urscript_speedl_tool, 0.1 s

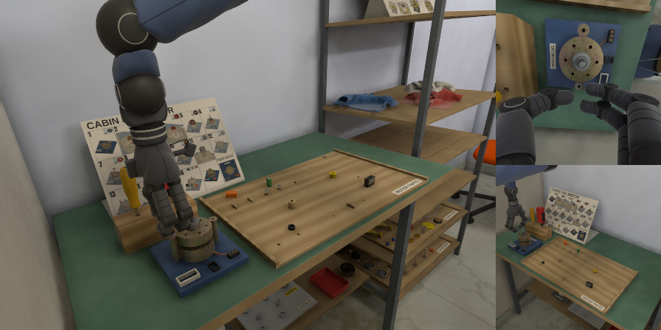R -183 334 508, 0 100 0, 60 0 -80, 12, tips 0 -19 158, 15 19 161, -15 14 159. Base. Camera 445, -3 39 92, 100 7 0

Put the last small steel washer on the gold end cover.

speedl(in_tool([0.116, -0.024, -0.170, 0.00, 0.04, -0.14]), a=5)
rq_move(231)
set_thumb([0.000, 0.000, 0.000])
set_index([0.000, 0.000, 0.000])
set_middle([0.000, 0.000, 0.000])
set_base([0.000, 0.000, 0.00])
